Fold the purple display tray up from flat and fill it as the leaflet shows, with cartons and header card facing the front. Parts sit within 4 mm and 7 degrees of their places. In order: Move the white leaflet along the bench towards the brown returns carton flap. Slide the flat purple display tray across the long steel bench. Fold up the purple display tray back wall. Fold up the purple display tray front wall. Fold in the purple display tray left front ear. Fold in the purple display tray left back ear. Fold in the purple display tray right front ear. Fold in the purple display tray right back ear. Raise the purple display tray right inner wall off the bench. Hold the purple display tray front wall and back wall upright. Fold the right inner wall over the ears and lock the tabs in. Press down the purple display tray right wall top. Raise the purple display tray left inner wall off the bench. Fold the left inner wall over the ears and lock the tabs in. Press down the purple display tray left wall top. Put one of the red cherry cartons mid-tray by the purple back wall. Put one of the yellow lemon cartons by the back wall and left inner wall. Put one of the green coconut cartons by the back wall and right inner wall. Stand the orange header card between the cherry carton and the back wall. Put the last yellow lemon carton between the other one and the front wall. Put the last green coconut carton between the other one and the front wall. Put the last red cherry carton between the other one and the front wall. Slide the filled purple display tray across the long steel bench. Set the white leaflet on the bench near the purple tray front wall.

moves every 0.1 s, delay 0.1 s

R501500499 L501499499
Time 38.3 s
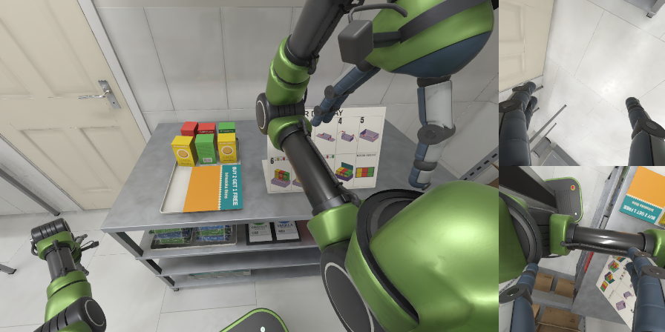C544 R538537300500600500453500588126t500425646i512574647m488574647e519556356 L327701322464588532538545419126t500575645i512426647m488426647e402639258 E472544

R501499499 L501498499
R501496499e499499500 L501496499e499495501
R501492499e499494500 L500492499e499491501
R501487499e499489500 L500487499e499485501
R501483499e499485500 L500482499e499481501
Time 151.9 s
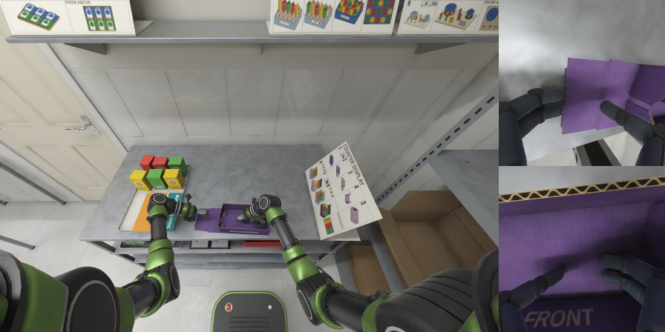C550 R503729342499600500600501495047t500468628i512532630m488532630e550659260 L438726348535593511594465498047t500533629i512468631m488468631e436657266 E500550

Rt500498502i500500501 L506500500
Rm500500502 L504497500
Rt500498503i500500502 L503493500m500504500
L504487500m500505500
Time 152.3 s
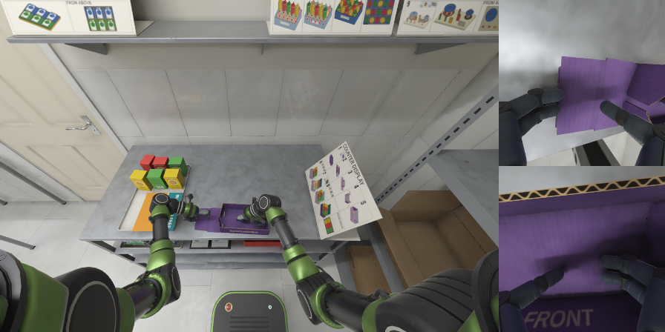C550 R503729342499600500600501495047t500468628i512532630m488532629e550659261 L440725348534593511594466498050t500533629i512468631m488464631e437657266 E500550

Rt500497503 L506482500m500507499
Rt500497503m500500502 L511477500
Ri500500502 L516474499m500509498
Rt500496503 L523474499m500510498
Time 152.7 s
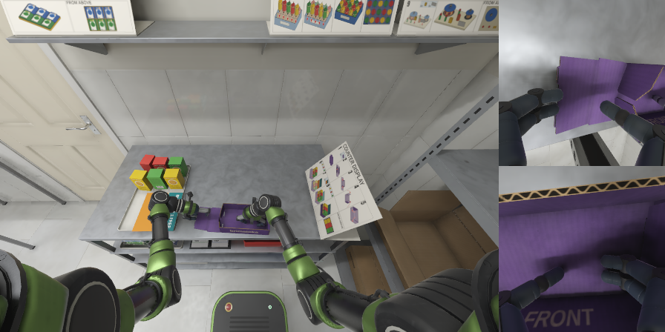C550 R504728342499600501600501495047t500468629i512532630m488532630e551659261 L441720348534593511594466498050t500533629i512468631m488462631e438658265 E500550

Rm500499502 L526476499m500512498
Rt500495503i500500502 L523484499m500513498
L513493499m500513499
Rt500495503m500500502 L492499500
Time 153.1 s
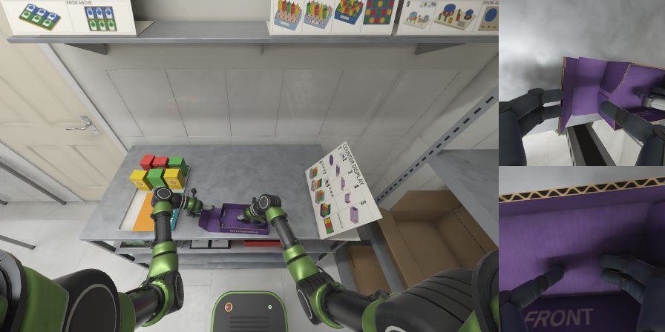C550 R503728342499600501600501495047t500468629i512532630m488532630e550659261 L447712348534594511594466498047t500533629i512468631m488470629e440659262 E500550

L472504502m500503501
Rt500496503i500502502 L464516503m500495501
L469530503m500493501
Ri500503502m500502502 L485536501
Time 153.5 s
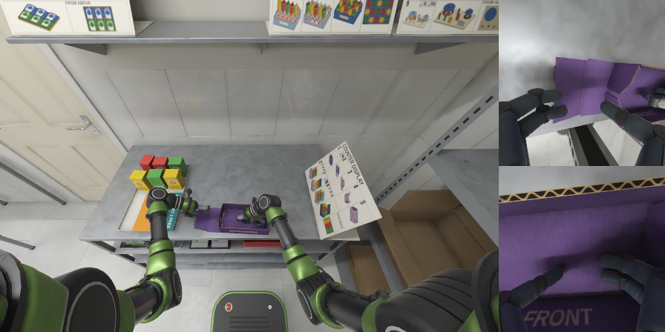C550 R503728342499600501600501495047t500467629i512531631m488531630e550659261 L440715348535593511594465498045t500533629i512468631m488473630e438658264 E500550

Rt500495504 L499532500
L506521499
L506512500
hold
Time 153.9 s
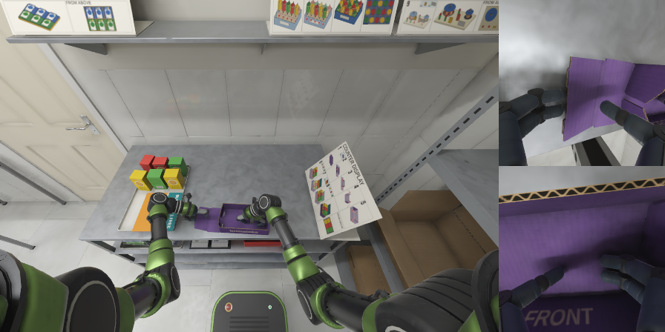C550 R503728342498600501600502495047t500468630i512531631m488532631e550659261 L439724348535593510594465498047t500533629i512468631m488469630e436657266 E500550

Rt500494503
Ri500503501m500502502
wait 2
Rt500493503 L501500500
hold
L501501501
hold
Rt500493503i500504502
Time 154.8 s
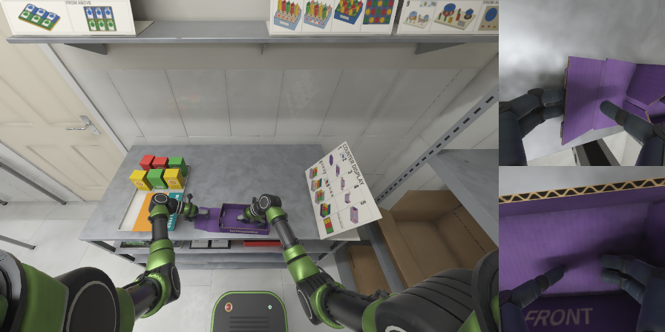C550 R503728342498600500600502496047t500468630i512532631m488532631e550659261 L439725348535593511594465498047t500533629i512468631m488469630e436657266 E500550

Ri500504501
Rt500492502
Rm500503501
hold
Rt500492503 L507500500
Rm500504502 L519501500
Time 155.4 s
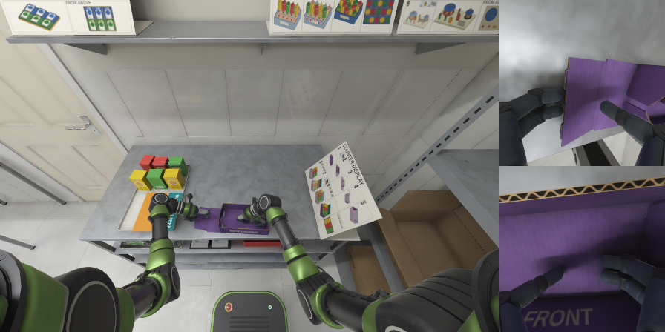C550 R503728342498600500600502496047t500467629i512532630m488531630e550659261 L439725349535593511594465498047t500533629i512468631m488469630e436657267 E500550

L530502499
L535501499
L531494499
Ri500503502 L523484499
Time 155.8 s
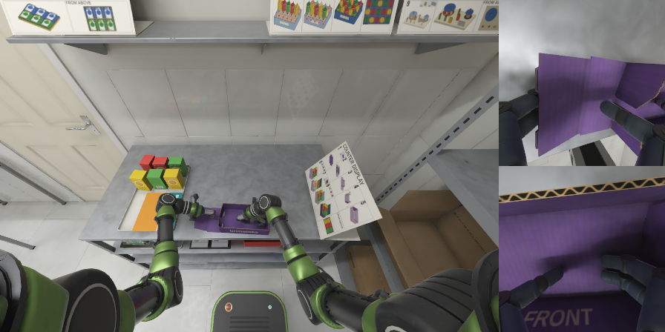C550 R503728342498600501600502495047t500467629i512532630m488531630e550659261 L447726348534593510594466498047t500533629i512468631m488469630e438658264 E500550

Rt500492504m500504503 L520473499
L522464499
Rt500491504m500505503 L530460499
L540461498i500502500m500501500
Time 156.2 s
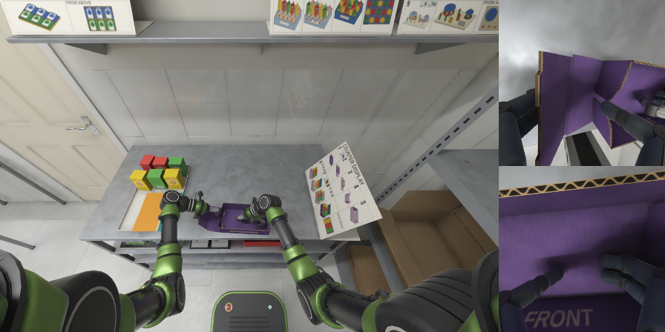C550 R503728342499600500600501495047t500468629i512532630m488532630e550659261 L454717348534593511594466498049t500533629i512467631m488467631e441659261 E500550

L550467498m500502500
L557477497
L552487497m500503500
L538494498
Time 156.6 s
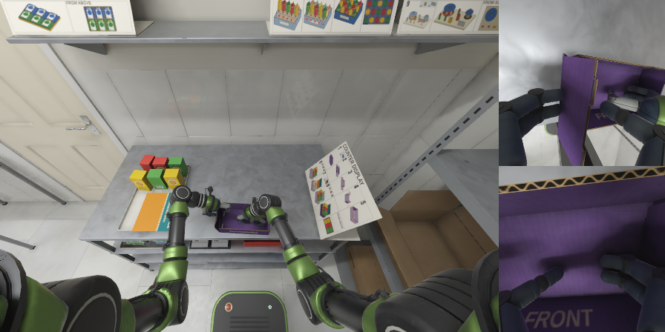C550 R503728342498600501600502495047t500467629i512532630m488532630e550659261 L469707348534593511594466498048t500533629i512468631m488466631e444660257 E500550

L512492499m500503500
Rt500490504i500503503 L485483501m500505500
L465471502m500505500
Rm500506503 L456459503
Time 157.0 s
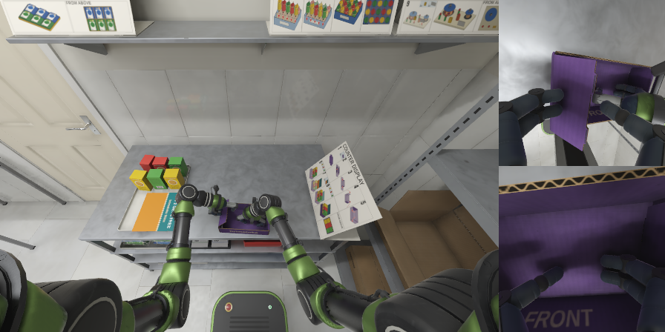C550 R503728342498600501600502495048t500467630i512532631m488532631e550659261 L473703347534593511594466498047t500533629i512468631m488468631e445660256 E500550

Ri500503502 L462460503
Rm500505502 L476472502
Lm500499500
Lm500498500
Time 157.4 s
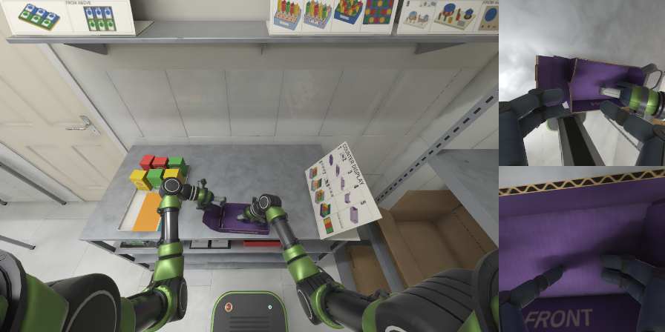C550 R503728342498600501600502495049t500466630i512532631m488532631e550659261 L462692348535593511594465498046t500533629i512468631m488470631e443659258 E500550

Rt500492503
hold
Ri500503501
hold
L499501501
Rt500493503
hold
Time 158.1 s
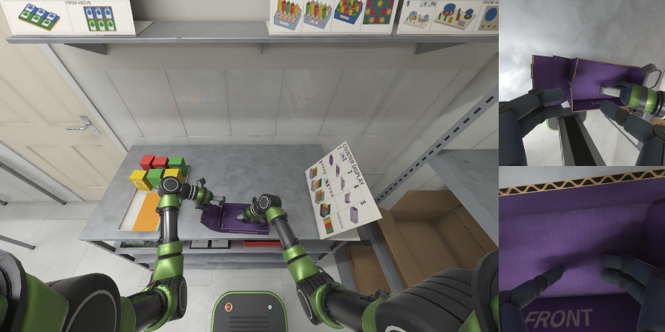C550 R503728342498600501600502495049t500466630i512532631m488533631e550659261 L461692348535593511594465498047t500533629i512468631m488468631e443659259 E500550

hold
hold
L478503502500500499500t500495500i500505500m500505500
Rt500493502m500504501 L457508505500500497500
L438519510500500493500i500505500m500505500
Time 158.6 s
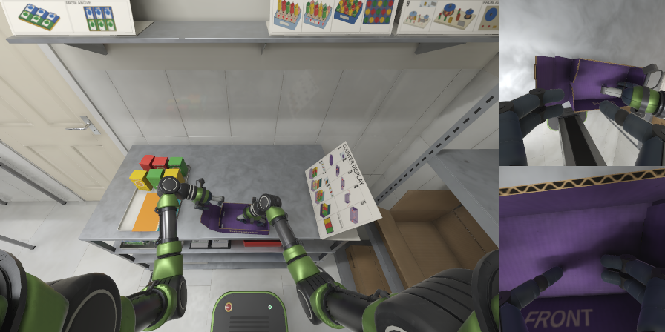C550 R503728342498600501600502495049t500466630i512532631m488533631e550659261 L458692348535593511594465498043t500530629i512471631m488470631e442659259 E500550

Rt500494502 L435530513500501489500t500500501i500501500m500501500
L444539511500501489500t500496499i500503499m500503499
Rm500503502 L457541507500501492500t500497500i500503500m500503500
L474531503500500496500t500496498i500503499m500503499
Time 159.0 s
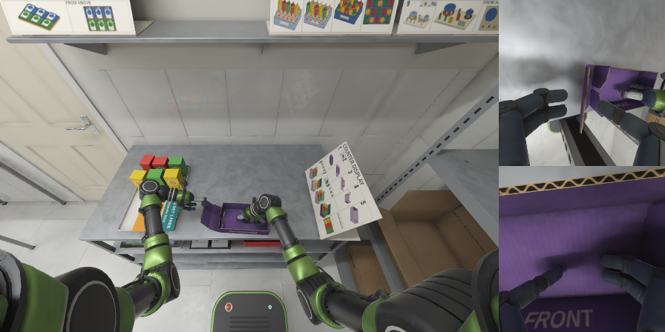C550 R503728342498600501600502495049t500466629i512533630m488533630e550659261 L440701351545589510589455497036t500527629i512474630m488474630e436657267 E500550

Rt500494503 L486519501t500499500i500501500m500501500
L495508500500500500500
hold
Rm500502502 Lt500500501
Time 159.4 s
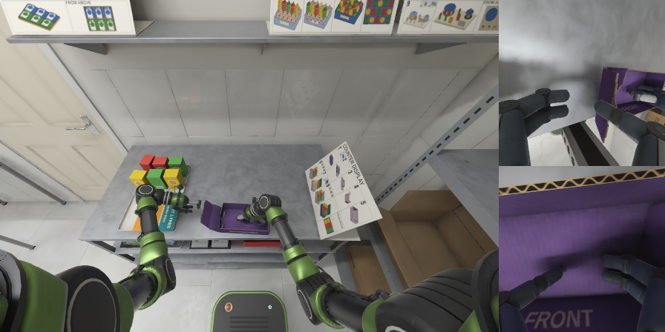C550 R503728342498600501600502495049t500466629i512533630m488533630e550659261 L435708352548587510588452497032t500525629i512476630m488476630e432656271 E500550

Rt500495503
Ri500502502
hold
Rt500495504i500501502 L509508500500500499500
Rm500501503 L524521499500500497500
L541525498500500495500
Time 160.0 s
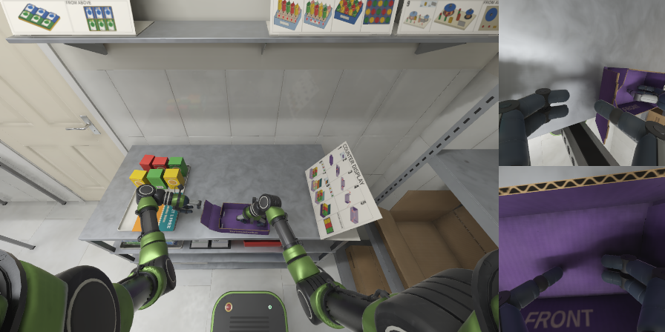C550 R503728342498600501600502495049t500467630i512533631m488533631e550659261 L436709352548587510588452497032t500525630i512476630m488476630e432656271 E500550

Rt500495503m500501502 L553514498500501493500
Ri500501501 L557503497500501492500
Rm500501502 L554499498501501491500
L548502497500500492500
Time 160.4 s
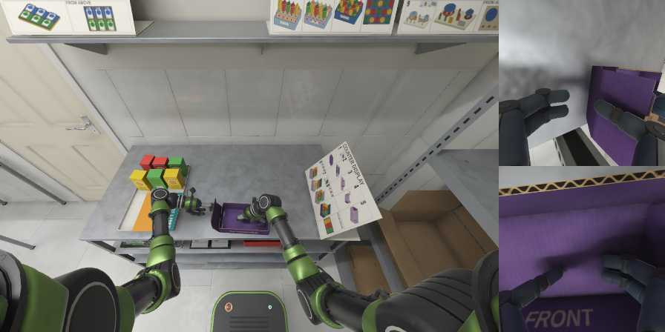C550 R503728342498600501600502495049t500467630i512533631m488533631e550659261 L451713351554584510584446496032t500525630i512476630m488476630e436657269 E500550

Rm500500502 L541505498
L535507498500500498500t500501500
Rm500500501 L529508498
L525510498500500506500t500506503
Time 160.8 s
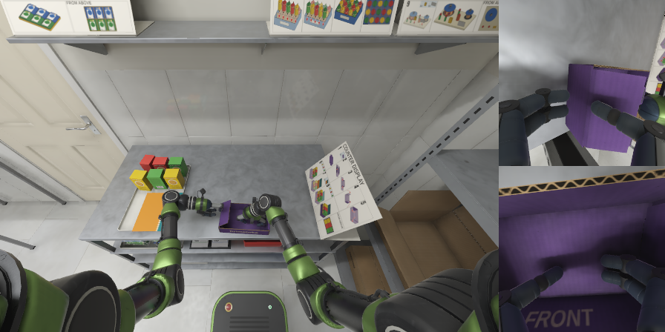C550 R504728342499600501600501495049t500467630i512533631m488533631e551659261 L464714351559580510581441496026t500519626i512476630m488476630e439658266 E500550

Rt500495502i500500501 L519511499500499513500t500508505
Ri500500501 L511510500500498520500
Ri500500501 L506510500500497524500t500503502
Rt500496502i500501500m500500501 L503510500500497525500t500501500
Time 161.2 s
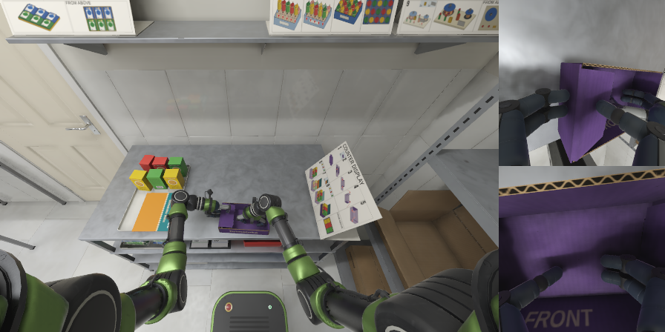C550 R503728342498600501600502495049t500466630i512532631m488532631e550659261 L469717350547588510588453497035t500527630i512476630m488474630e442659263 E500550

L502511501500497526500t500496498i500502500m500502500
Rt500497502 L502512501499497527500t500494497
L501513502499497527500t500495498m500502499
Ri500500501 L501514501500497526500i500502499m500503499
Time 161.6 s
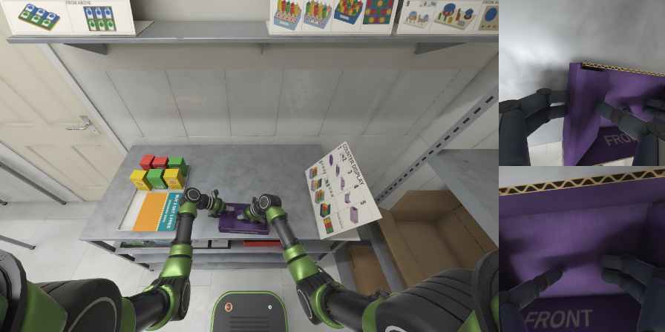C550 R503728342498600501600502495049t500466629i512532630m488532630e550659261 L469720350521597510598479500031t500524628i512477630m488475630e445659260 E500550

L500514501500497523500t500499501i500503499
L500512501500498518500
Rm500499502 L500508501500499511500t500501501i500501500m500502500
Lm500501500
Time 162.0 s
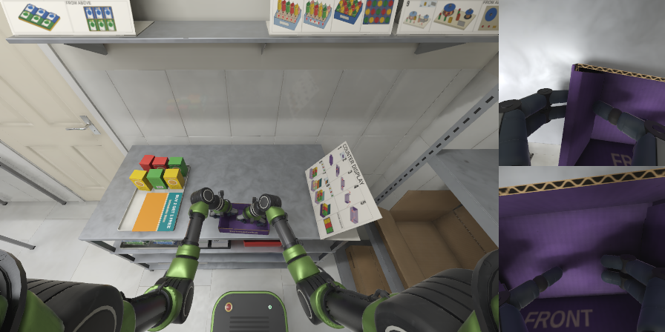C550 R503728342498600501600502495049t500466629i512532630m488532630e550659261 L468724351496599510600503503028t500522628i512478629m488476629e447659259 E500550

Rt500498503 Li500500501m500501501
Lt500502502m500500501
Lt500502501
Rt500498502 L500502500t500500501i500502500m500502500
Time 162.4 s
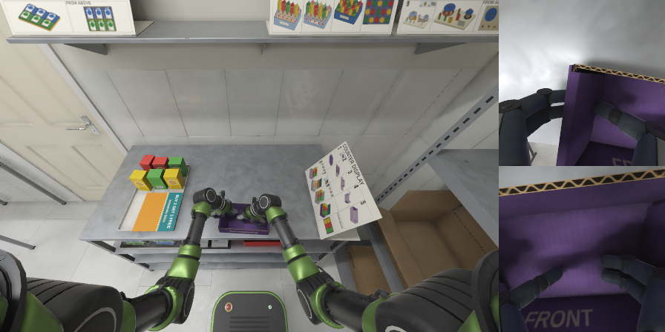C550 R503728342498600501600502495049t500466630i512532631m488533631e550659261 L468724351493599511600506503030t500524629i512477630m488476630e447659259 E500550

Rm500499501 L498504500500500501500t500494498i500506498m500506498
L497507500500500502500t500492496i500507497m500507497
Rt500499502 L496507500499499503500t500492496i500507497m500508497
L496506500499499503500t500493497i500506498m500507498
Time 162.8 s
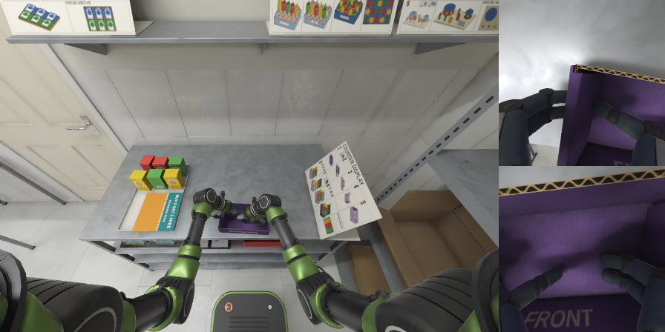C550 R503728342498600501600502495049t500466630i512532631m488533631e550659261 L468725351492599511600508503023t500520627i512481629m488479628e447659259 E500550

L496504499t500494498i500506499m500506499
L496504499t500494498m500506499
L496503499500500498500t500493498i500506499m500506499
L496503499500501496500t500492498m500507499
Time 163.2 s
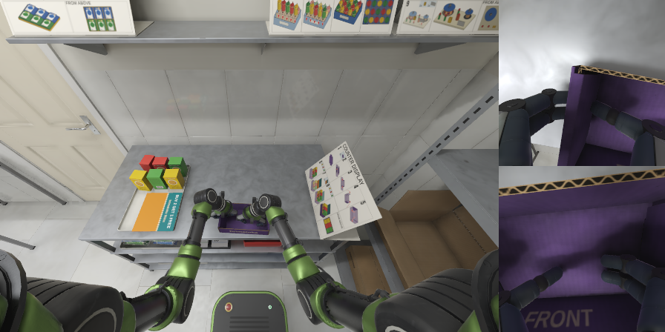C550 R503728342498600501600502495049t500466630i512532631m488532631e550659261 L467726351490599510599510504020t500519627i512483628m488482628e447659260 E500550

L496503499500501495500t500491497i500506498
Rm500498501 L496503499500501494500
L496503499500500494500t500489495i500506498m500506498
Rt500500501 L496503499500500494500
